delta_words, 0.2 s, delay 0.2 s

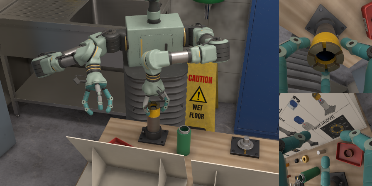R -178 905 1253, 16 66 -73, -19 75 63, 61, tips 0 -38 146, 33 19 146, -33 19 146. L 37 990 1374, 0 100 0, -60 0 -80, 63, tips 0 39 146, 34 -20 146, -34 -19 147. Camera 1151, -1 55 83, 100 2 0

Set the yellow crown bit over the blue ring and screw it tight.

R right 0 open 1t500501500i500500500m500500500 L up 1 ccw 62 open 1t500501501i500500500m500500500
